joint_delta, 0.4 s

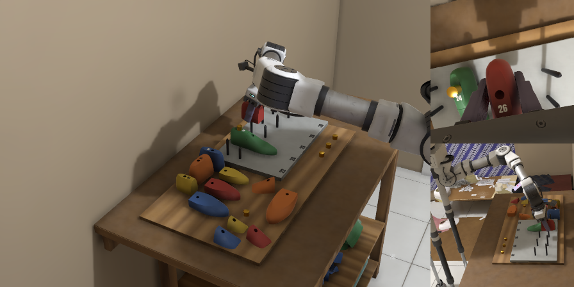R joints -14 102 104 87 94 70 -72, 810 -276 94, 31 -2 -95, -6 -100 0, 35. Torso joints 631. Base. Camera 199 1065 928, 41 -74 -54, -89 -46 -4

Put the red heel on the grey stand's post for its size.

R508468528494533473486489 B500500500
